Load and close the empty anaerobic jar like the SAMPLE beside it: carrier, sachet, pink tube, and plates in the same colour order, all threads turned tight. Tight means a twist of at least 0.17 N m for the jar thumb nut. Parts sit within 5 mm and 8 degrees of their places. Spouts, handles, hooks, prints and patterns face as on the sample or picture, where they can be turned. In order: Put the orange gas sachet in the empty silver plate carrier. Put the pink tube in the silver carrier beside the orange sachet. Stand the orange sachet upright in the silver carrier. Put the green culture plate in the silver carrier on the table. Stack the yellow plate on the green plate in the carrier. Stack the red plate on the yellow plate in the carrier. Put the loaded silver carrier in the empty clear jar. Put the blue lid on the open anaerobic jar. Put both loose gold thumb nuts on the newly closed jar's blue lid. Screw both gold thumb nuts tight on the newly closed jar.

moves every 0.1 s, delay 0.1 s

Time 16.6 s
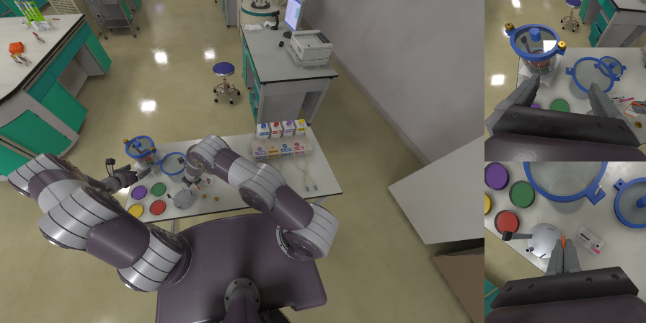C557 R426709352467590528564500576006e477598314 L370686359508560579599500489094e389588296

R497500491507515507500
R498500491509515508500
R498501492511514508500
R498502493512513509500
R498502494512511509500
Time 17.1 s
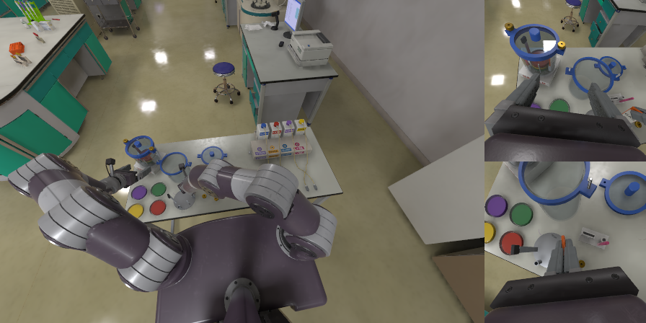C557 R424709348466581548581499559006e484610299 L370686359508560580599500489094e389588296

R498502495511509508500
R499501496510508506500
R500501497507506504500
R500501497504504502500
R501501498502502501500
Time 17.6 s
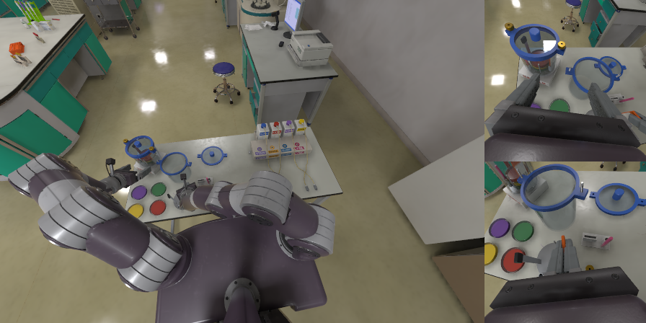C557 R423711346466568565588500547006e485619292 L370686359508560579599500489094e389588296

hold
hold
hold
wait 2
Re493495503
hold
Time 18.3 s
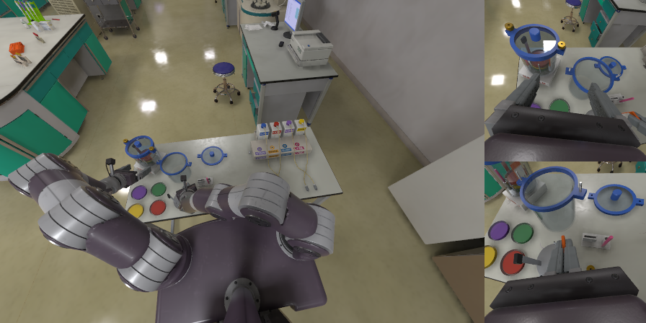C557 R423711346466567566589500546006e484619292 L370686359508560580599500489094e389588296

hold
R501499499
hold
hold
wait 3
R501501499501500501500
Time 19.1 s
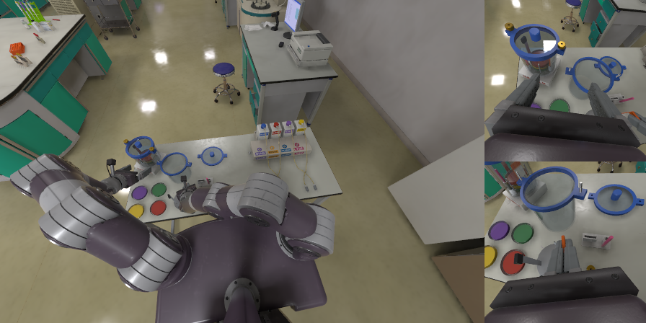C557 R423712346466567566589500546006e484619292 L370687359508560580599500489094e388589296

R501503498502500501500
R501505498503500501500
R501506498
R501506498502499501500
R500505499502499502500
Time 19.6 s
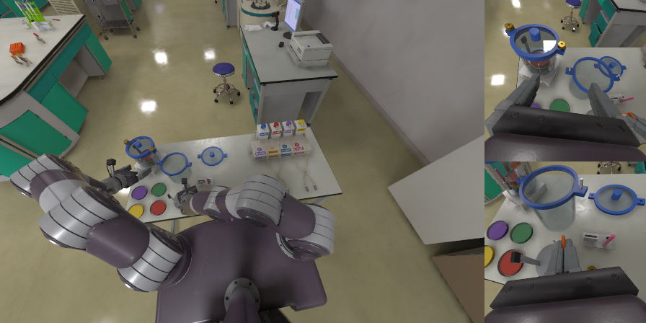C557 R422715346465564568589500546006e484624291 L370687359508560579599500489094e389589296

R501506499
R501507499501500501500e446476516
R502511497e438475519
R503515496
R504517496
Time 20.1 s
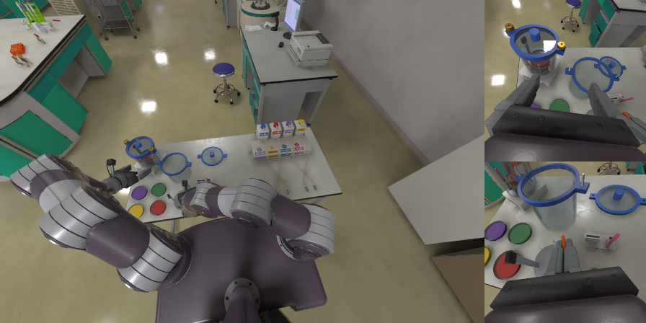C557 R422719346465562570589499546007e470621296 L370687359508560579599500490094e388589296

R502515498
R502513498
R502509498
hold
hold
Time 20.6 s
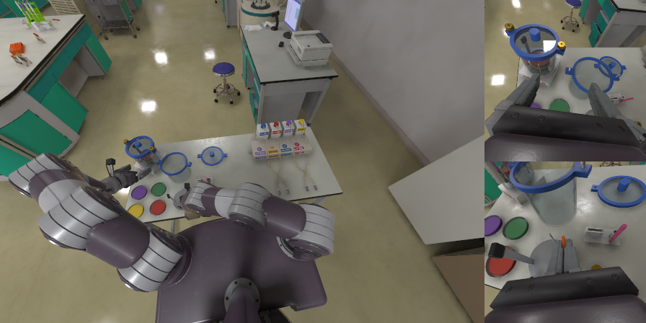C557 R422725346464562569589500546006e469626296 L370686359508560580599500490094e388588296

R501501500
hold
R502500500500500500516
hold
hold
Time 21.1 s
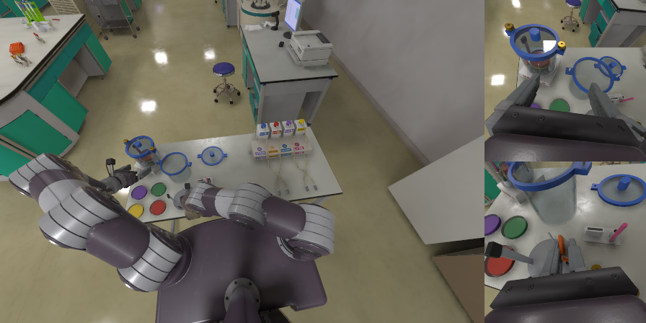C557 R422726346464563569589500546022e469626296 L370687359508560580599500489094e389588296

R501499499
R501497499
R502492497
R503486495
R505478494499500498500
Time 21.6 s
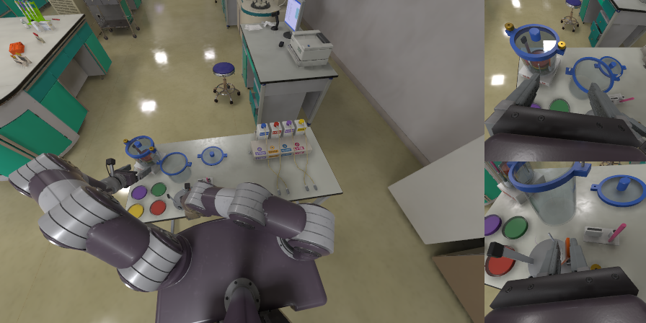C557 R423723345464563569589500546022e469623295 L370687359508560580599500489094e389588296

R507474495498500496500
R508477498497499493500
R509483501495498490500
R511488504493496487500
R513491506491494485500
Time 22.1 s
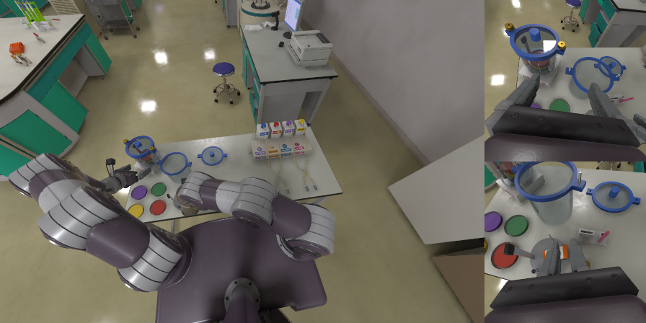C557 R427713344471572563586491550022e469608298 L370687359508560580599500489094e389588296

R514494507489492485500
R515496508487492487500
R516497508485491490500
R517499508484490492512
R517500508484489496500
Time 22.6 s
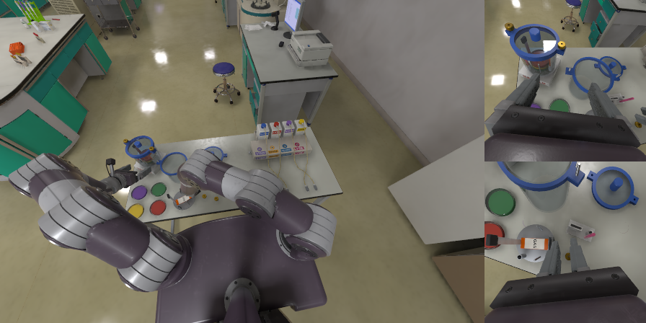C557 R434712349480590540575487565022e473598310 L370687359508560580599500489094e389588296

R516500509485489501500
R514500509489490505500
R513501507492491507500
R512501505494492508500
R511502506496491510500
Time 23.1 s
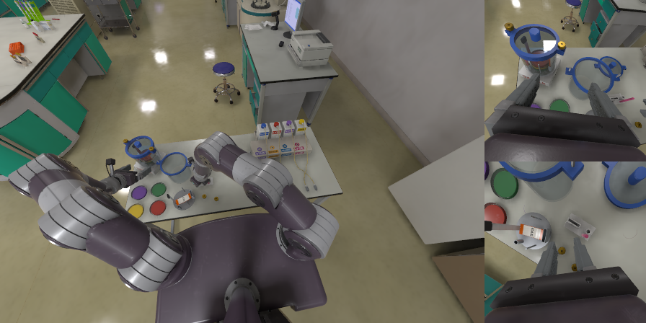C557 R440712354466593517560508579034e484598320 L370687358508560580599500489094e389588295

R511504508499490513500
R511506509502490516500
R510507508505491517500
R508508508508491516500
R507509508510492515500
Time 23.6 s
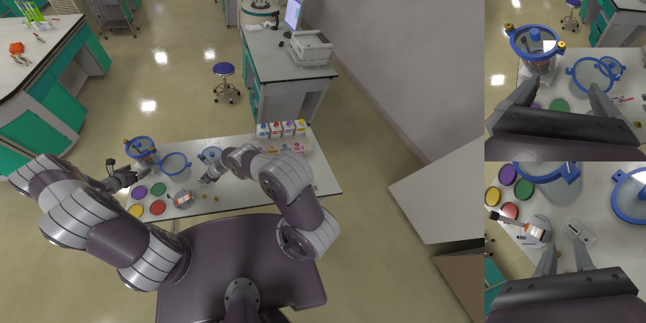C557 R444716359440578515542515590034e503613318 L370686359508560580599500489094e388588296

R507511507512493514500
R506511506513494514500
R505511505513495512500e514531495 Le499501500
R505510504511497509500
R504508502508498506500
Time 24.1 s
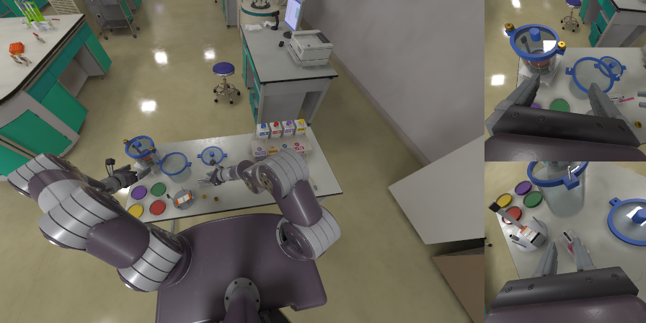C558 R446720363424560524532503595034e512628315 L369686358508560579599500489094e388588295

R503506500505499504500e501509503
R501503499503499502500
R501501499
hold
hold
hold
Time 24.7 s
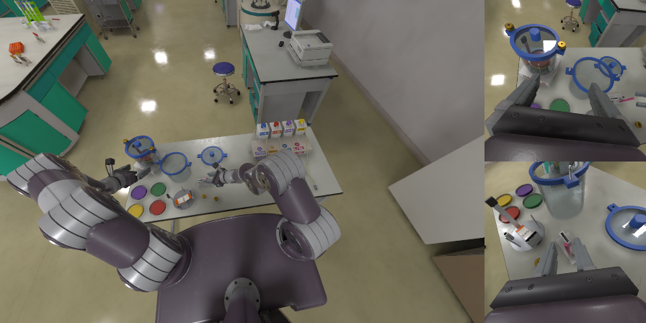C557 R447722363422558525531500595034e513631315 L370686359508560580599500489094e388588296

R500502500
R498506501
R495509501500501500500
R494511502
R495510502
R498508501e491502511 Le499501500
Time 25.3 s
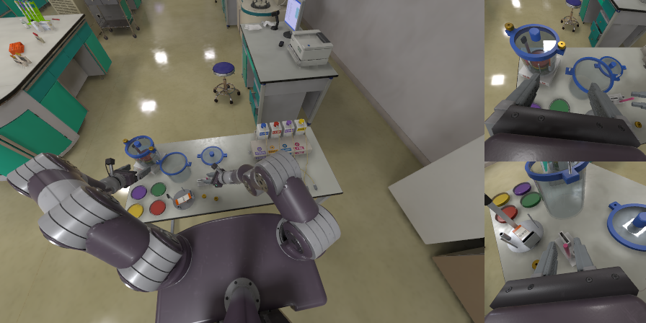C557 R444727364422558525531500595034e511637316 L370686358508560579599500490094e388588296

R500504500e491497511 Le498501500
R500501500501500500500e495498506
Re498500502
hold
hold
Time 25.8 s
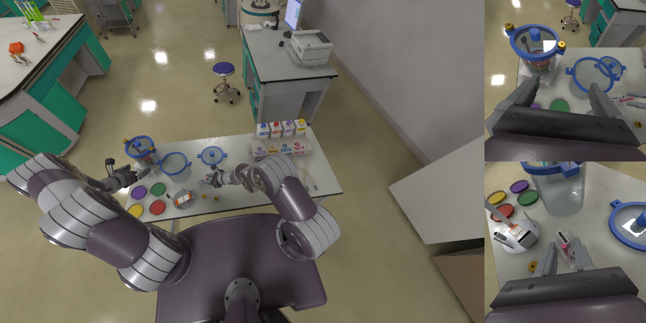C557 R443728364422557526531499595034e508635319 L370686358508560579599500489094e388587296

R502499499500500500475
hold
R501499499
hold
hold
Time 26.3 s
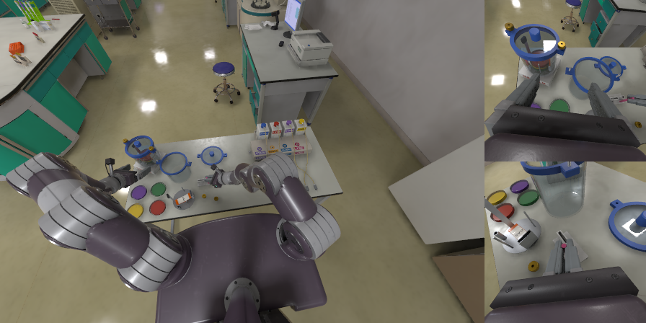C557 R443728364422558526531499595009e508635319 L370686359508560580599500489094e388588296

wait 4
R501493499e505501492
R501486499e504493493
R501476499
R500470498
R496467493500499500500
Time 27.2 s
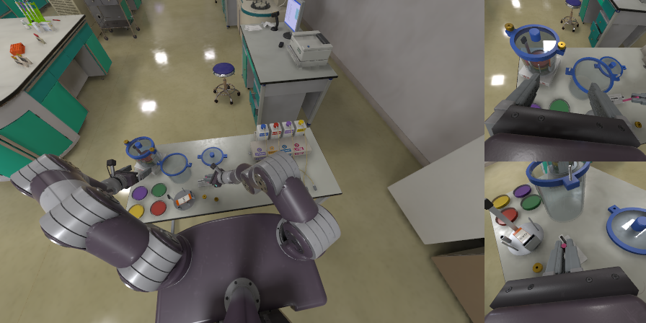C558 R443720364422558526531499595009e510631317 L370688358508560580599500489094e388590296

R489465488500497500500
R482464480500495500500
R477462474500494501500
R473464469499494501500
R470469466499493501500
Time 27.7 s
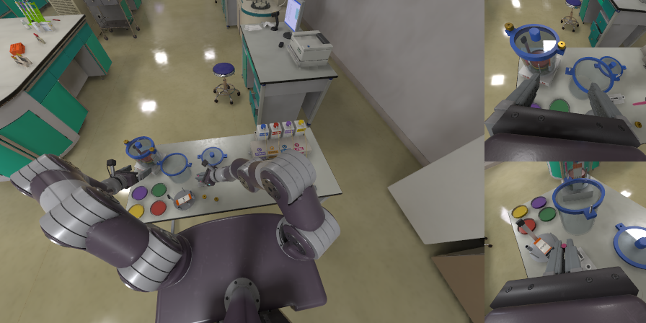C557 R432702352421557519524500597009e507615311 L370688359508560580599500489094e388590296

R468480464500493500500
R467492463500493500500
R468508463499494501500e473503494 Le501501500
R469519465499494501500
R472528467500493501500
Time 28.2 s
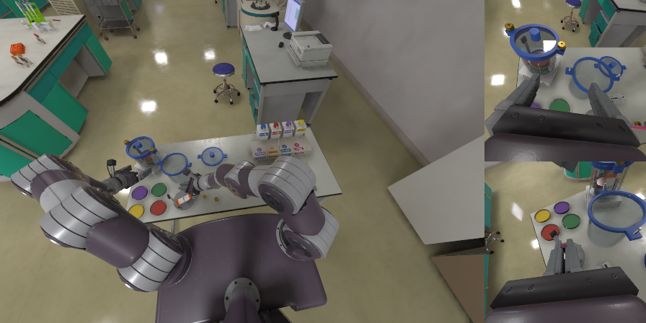C557 R416703336419557511514500599009e496613305 L370688359508560579599500490094e388590296

R475531471500494501500
R482529476500495500500
R487523482500496500500
R492515488
R496509493500499501500
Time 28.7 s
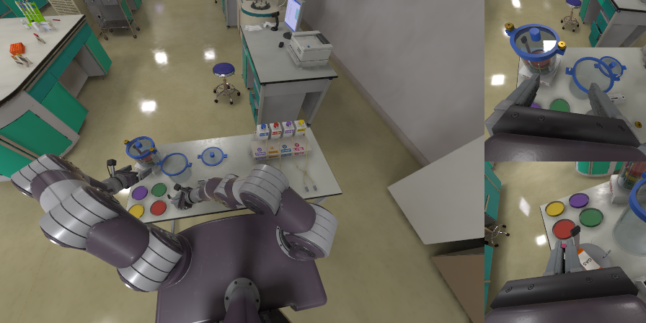C557 R406717325418557504505500600009e490627302 L370688359508560579599500490094e388590296

R499504496
hold
hold
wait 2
Re495497503
hold
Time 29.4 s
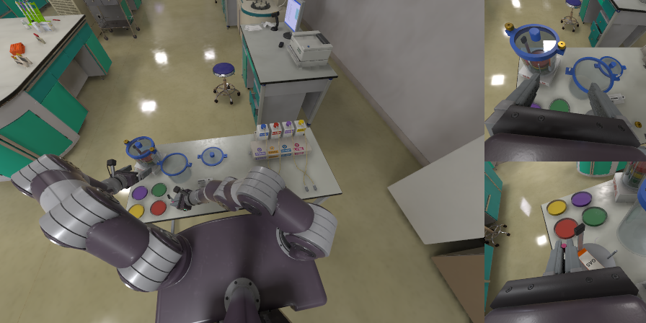C557 R406718324418557504505501600009e489629302 L370688359508560580599500489094e388590296

Re491494505 Le500501500
R501500500
R501501500
R502504500
R502505500
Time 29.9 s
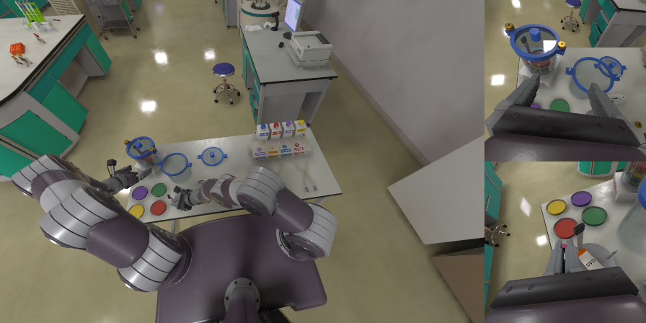C557 R406720325418557504505501600009e486628303 L370688359508560580599500489094e388590296

R502505500
R502504500
R502505499e497504502
R501505499e496504502
R501505499e497505502
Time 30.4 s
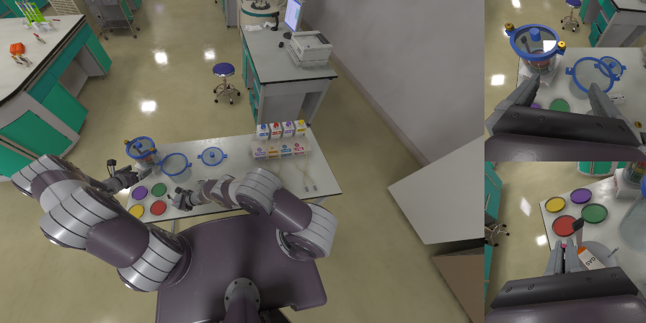C557 R406722325418557504505500600009e486630304 L370688359508560579599500490094e388589296

R502505499e498505501
R501504499
R501504499
R501505499
R501505499
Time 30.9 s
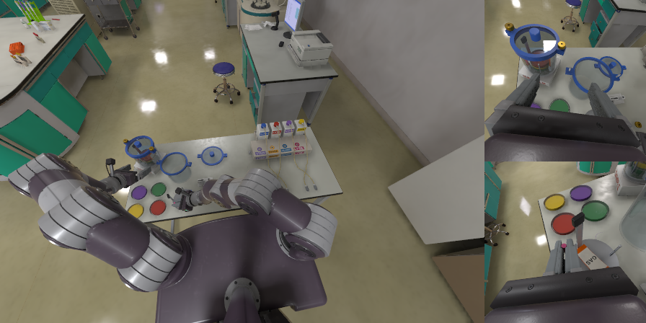C557 R406724325418557504505501600009e485632304 L370686359508560579599500490094e389588296

R501505499
R501504500
R502505499
R502504499e497504502 Le498501500
R501505499
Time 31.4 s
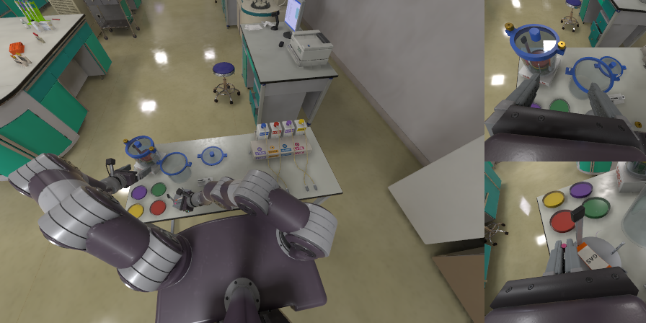C557 R406727325418557504505501600009e485634304 L370686359508560580599500489094e388588296

R501505499
R501504499
Re497502502 Le498501500
hold
R501499500501500500500
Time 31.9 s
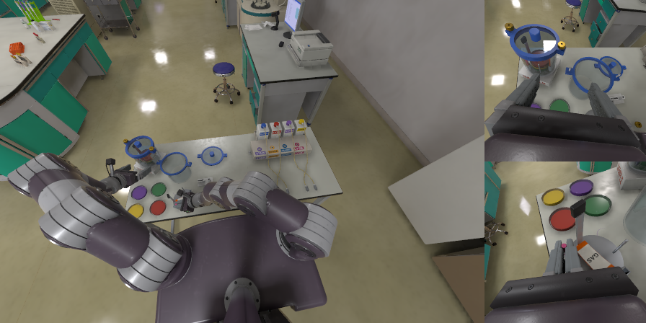C557 R406729325418557504505500600009e484636305 L370687359508560580599500489094e388588296

hold
hold
R502499499500500500515
hold
R501499499
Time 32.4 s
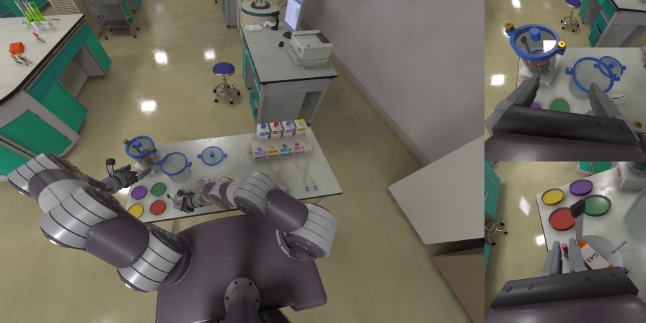C557 R406729325418557504505500600024e484636305 L370687359508560579599500489094e388588296

hold
R502498499
R504492499
R506486499
R511479500500499499500
R517477500500497498500
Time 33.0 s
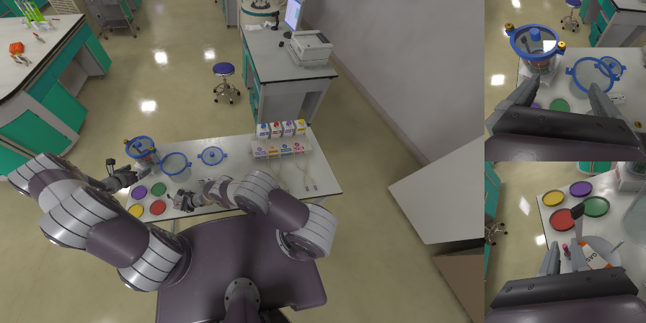C557 R409724325418557504505500600024e485630306 L370687359508560580599500489094e388588296

R522482502500494495500
R528489504500492492500
R535493506500490489500
R541494507500488488521
R544496508501486487500
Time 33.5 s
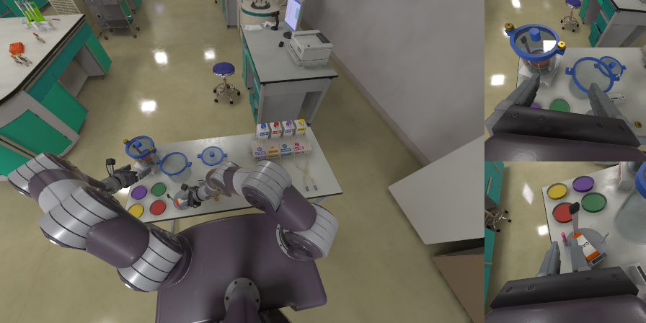C557 R422718327426567495492499600024e489615313 L370687359508560580599500489094e388588296

R545497509502486486500
R546499509503486486500
R546500509503487487500
R545502509504487487500
R542502509504488488500
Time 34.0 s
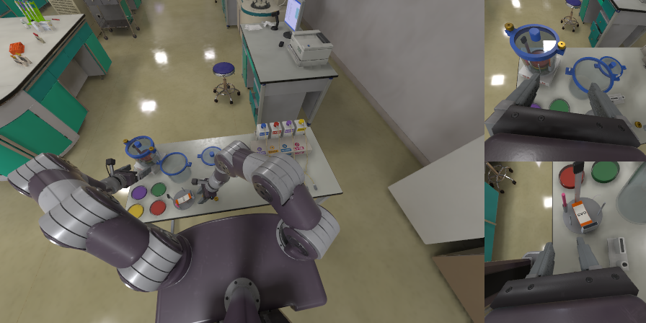C557 R445718332446582483469500595045e494605323 L370687359508560580599500489094e388588296

R536502508504490490500
R528502506503492492500
R518502504502495494500
R511501502501497496500
R506500500
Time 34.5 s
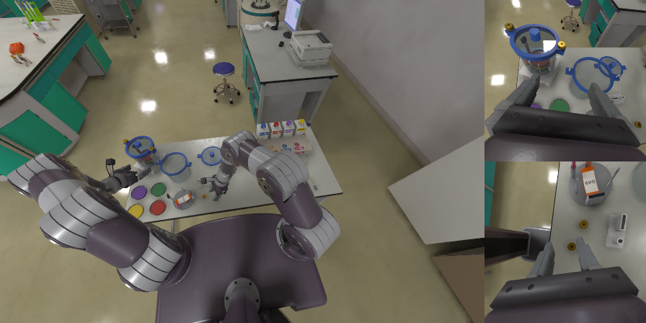C557 R459719335461590481456500590045e497602327 L370687358508560580599500489094e388588296

hold
hold
hold
B501504500
B504515500
B508528500
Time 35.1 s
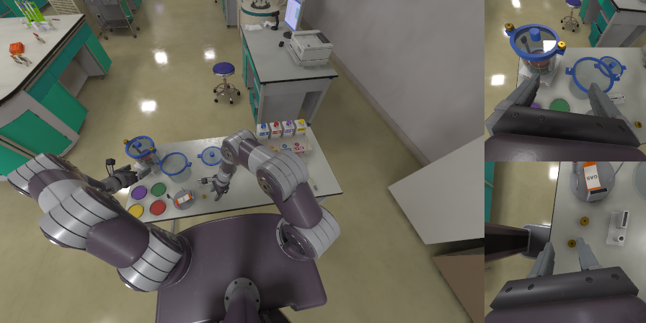C557 R459719335462590481455500589045e494602327 L369686359508560580599500489094e385588296

B511540500
B513549500
B515555499
B515556499
B514553500
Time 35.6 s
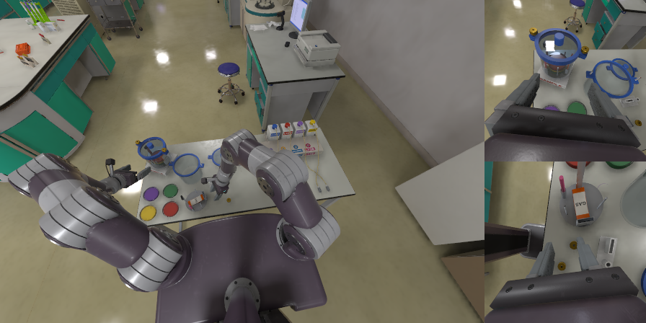C557 R459720335462591481455501589045e494602328 L370687359508560579599500490094e385588296

B512547500
B510537500
B507526500
B504513500
hold
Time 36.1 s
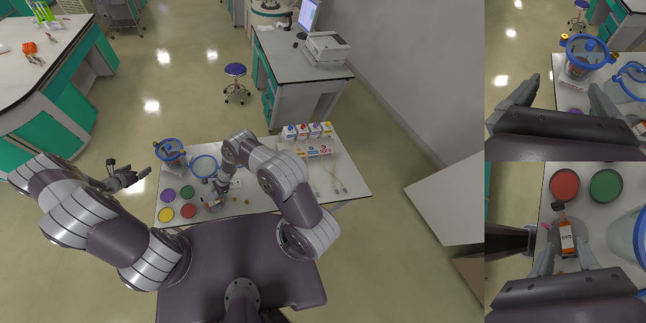C558 R461720335463591481455501589045e499602327 L371687358508560580599500489094e390588296

hold
hold
hold
hold
hold
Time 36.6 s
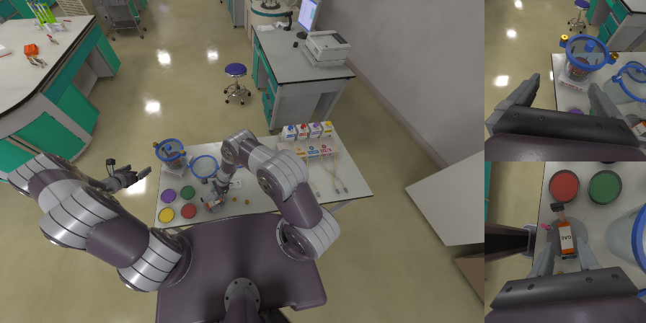C557 R459719335462591481455500589045e496602327 L369687359508560579599500489094e387588296

hold
hold
hold
hold
R501504499
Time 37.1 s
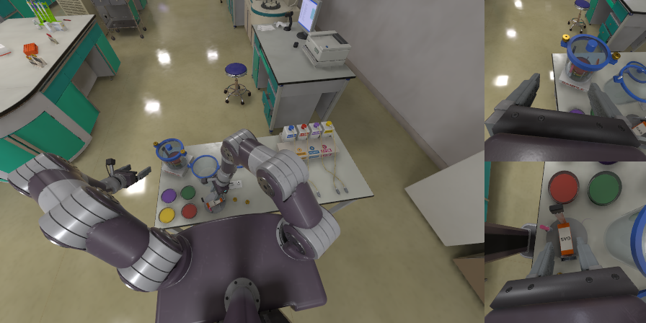C557 R459719335462591481455500589045e497602327 L370686359508560580599500489094e388588296

R502510498
R504517497
R505522498
R504524498
R502523499
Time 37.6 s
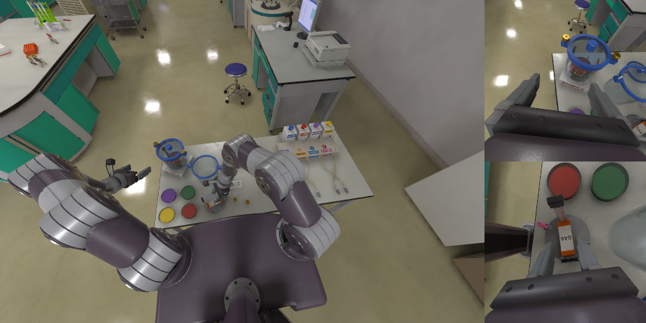C557 R461729335462591480455501589045e497611328 L370687359508560579599500489094e388588296

R501521499501501500500
R501519499
R501515499
R501512499
R501511500
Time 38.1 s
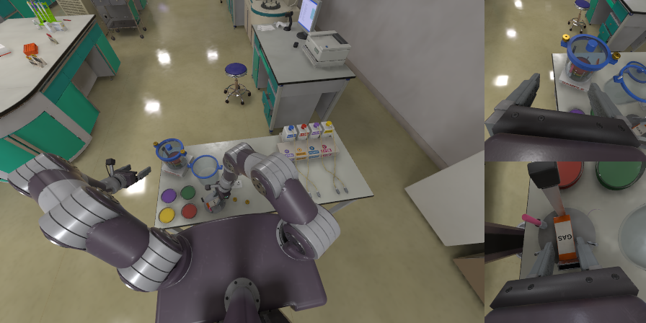C557 R461738335462591481456500590045e497620328 L370687358508560579599500489094e388588296

R501509500
R501505500
R501501499
hold
R501499499500500500488
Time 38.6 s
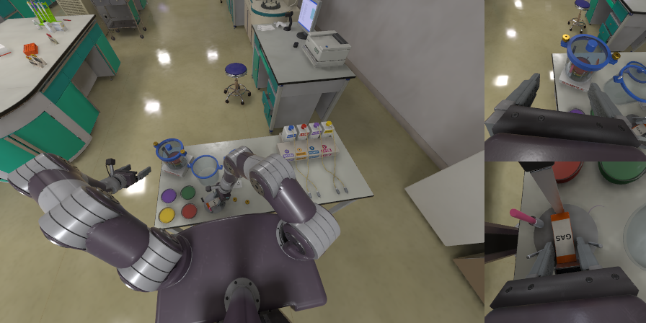C557 R461741335462591481456500590045e497623327 L370687358508560579599500489094e388588296

R501499499
hold
hold
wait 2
R501497499502500498500
R501495499503500495500
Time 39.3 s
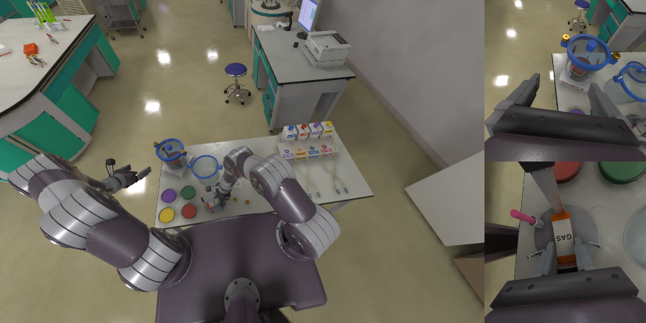C558 R460741335464592483456500590036e496623327 L370687358508560579599500489094e388588296

R501492499504500492500
R501489498505499490500
R501483499504499493500
R502478500503498496500
R504472501503494498500
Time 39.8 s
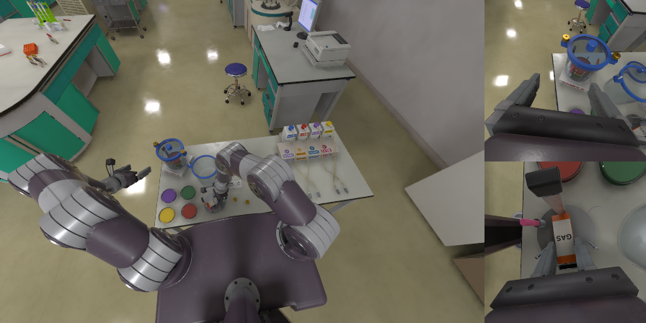C557 R461733335476596489454499589036e491613325 L370687359508560580599500489094e388588296

R507469502504488498500
R509470503506483496500
R511474504508481493500
R511478503508479491500
R511482503508478490500
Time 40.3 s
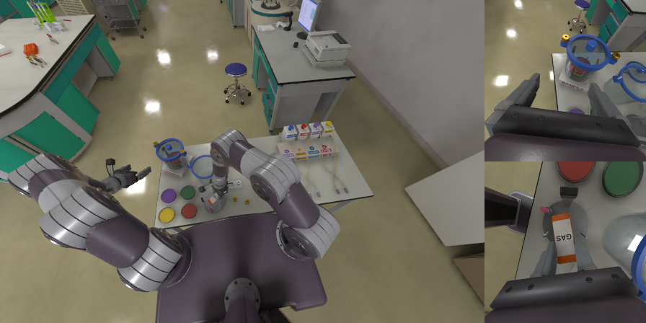C557 R464720337487599494431495572036e488597325 L370687359508560580599500489094e388588296

R510486504509478491500
R510489504510477494500
R508491504510477500500
R506492504509477505500
R505493504510478506500
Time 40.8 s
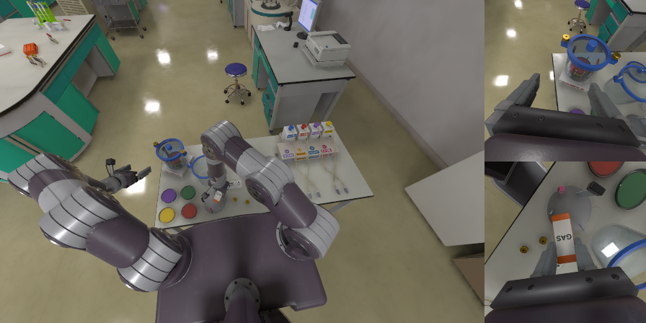C557 R469714340490599509407488534036e485589324 L370687359508560580599500489094e388588296

R504493504512478507500
R504494505514479507500
R503495504514480506500
R503496504515481505500
R504496504516481505500
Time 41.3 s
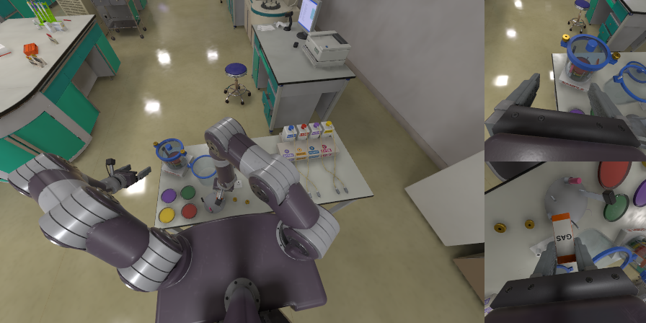C557 R469712343473593527404474493036e487588324 L370687359508560580599500489094e388588296

R504496504517481504500
R504496504517481503500
R503496504517481501500
R503497502515480501500
R502498501513479501500
